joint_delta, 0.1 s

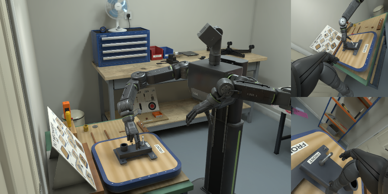R joints 82 29 -95 74 109 -49 -40, 582 -52 137, -1 1 -100, 26 97 1, 81, tips 13 -10 103, 20 89 104, 5 89 105, -8 33 56, -18 33 50. L joints 125 80 -109 124 104 -63 0, 431 252 330, 0 0 -100, -71 70 0, 81, tips 13 10 103, 18 -89 104, 3 -90 105, -11 -90 102, -24 -88 86. Torso joints 733. Base. Camera 1275 1001 890, -55 -75 -36, -81 59 -1

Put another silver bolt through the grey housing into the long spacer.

R524508507515504479518500t500499500i500500500m500500500r500500499l500500500 L499500499500499502500500 T501 B500500500
